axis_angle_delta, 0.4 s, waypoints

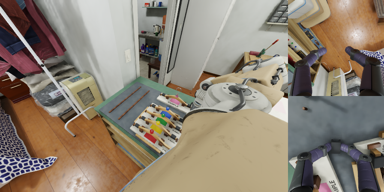R 87 -618 29, 0 0 -100, 21 98 0, 14, tips 0 -16 145, 0 15 145. L 374 248 228, -1 0 -100, 39 92 0, 41, tips 0 29 146, 0 -29 146. Base. Head -48 43. Camera 69 -64 649, 49 -55 -68, -75 -67 0

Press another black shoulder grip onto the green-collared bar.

right position: 0.5 0.4 2.7; rotation: 0.24 -0.95 0.19 2.6; gripper: 0.0; thumb: 0.0 3.0 -1.7; index: 0.0 -4.3 -2.9
left index: 0.0 -0.1 0.0
